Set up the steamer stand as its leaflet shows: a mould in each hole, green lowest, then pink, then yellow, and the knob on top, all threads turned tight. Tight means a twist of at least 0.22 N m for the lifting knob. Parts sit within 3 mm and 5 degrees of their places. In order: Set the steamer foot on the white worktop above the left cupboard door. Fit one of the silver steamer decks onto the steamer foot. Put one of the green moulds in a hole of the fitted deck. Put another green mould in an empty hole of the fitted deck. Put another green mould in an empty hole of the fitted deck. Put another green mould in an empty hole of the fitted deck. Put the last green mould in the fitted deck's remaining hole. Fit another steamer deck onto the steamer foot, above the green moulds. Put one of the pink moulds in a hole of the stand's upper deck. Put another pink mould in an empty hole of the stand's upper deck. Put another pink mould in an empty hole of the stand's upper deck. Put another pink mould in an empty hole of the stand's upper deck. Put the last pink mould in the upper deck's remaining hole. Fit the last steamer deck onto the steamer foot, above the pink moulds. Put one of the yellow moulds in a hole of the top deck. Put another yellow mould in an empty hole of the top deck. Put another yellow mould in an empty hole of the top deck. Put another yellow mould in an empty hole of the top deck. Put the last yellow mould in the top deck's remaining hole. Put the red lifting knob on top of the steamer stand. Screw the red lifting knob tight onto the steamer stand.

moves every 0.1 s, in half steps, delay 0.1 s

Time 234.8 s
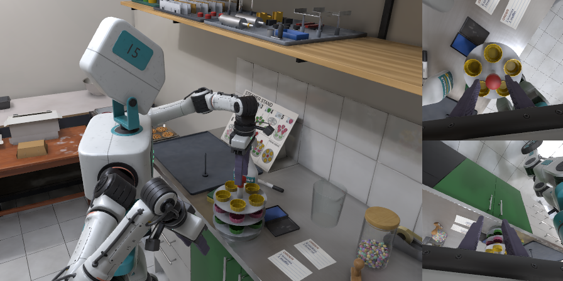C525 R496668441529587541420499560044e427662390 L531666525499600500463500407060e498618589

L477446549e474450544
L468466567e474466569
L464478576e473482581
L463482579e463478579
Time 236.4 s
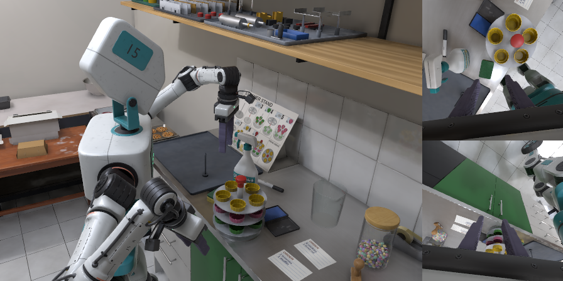C525 R496668440529587541420499560044e427662390 L519651552499600500463500407060e485605615

hold
hold
hold
hold
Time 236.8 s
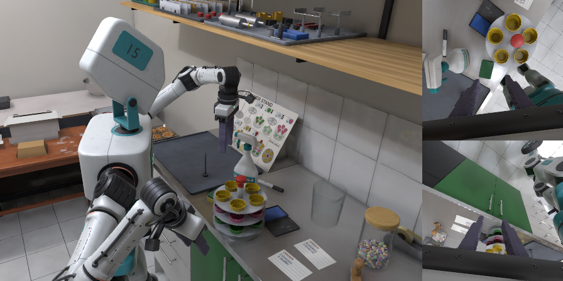C525 R496668440529587541420499560044e427662390 L519651552499600500463500407060e485605615

done
